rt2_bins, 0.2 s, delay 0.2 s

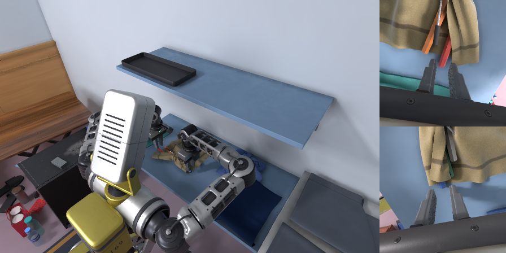R 393 5 46, 0 0 -100, 100 -4 0, 24. L 403 233 44, 0 0 -100, -100 4 0, 21. Base. Camera -152 -477 873, 59 51 -63, 64 -76 -3

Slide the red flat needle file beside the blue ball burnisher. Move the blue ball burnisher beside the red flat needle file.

0 128 128 126 128 128 129 200 128 128 126 128 128 125 206 128 128 128
